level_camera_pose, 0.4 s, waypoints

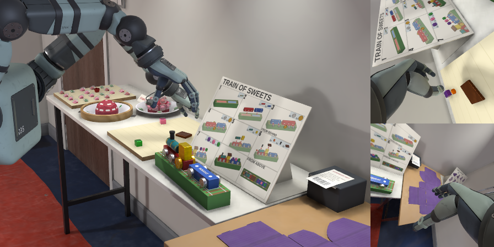R -24 357 1164, 0 100 0, 99 0 -13, 81, tips 13 -10 103, 18 89 104, 3 90 105, -11 90 102. L 24 572 1747, 24 84 48, -89 -1 46, 17, tips 13 -19 105, 13 -61 105, 5 -37 62, -8 -33 55. Base. Camera 685, 0 33 95, 100 -1 0
R494589541500600500599500487081t500500500i500500500m500500500r500500500 L506643687524584548411499546017t500500500i500500500m500500500r500500500 B500500500

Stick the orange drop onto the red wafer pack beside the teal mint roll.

L513652702519573566404499528018t500501500i500501500m501500500r500499499
